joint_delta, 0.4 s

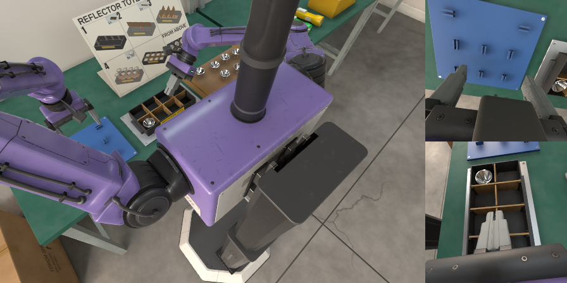R joints 67 51 104 112 -55 -68 151, 436 -37 76, -10 70 -71, 99 14 0, 2. L joints 161 27 7 119 -22 -58 43, 437 280 124, 0 0 -100, 5 -100 0, 94. Torso joints 737. Base. Camera -120 245 726, 38 -35 -86, -64 -76 3

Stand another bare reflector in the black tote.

R476608543420651389350504 L499500500500499501500501 B500500500
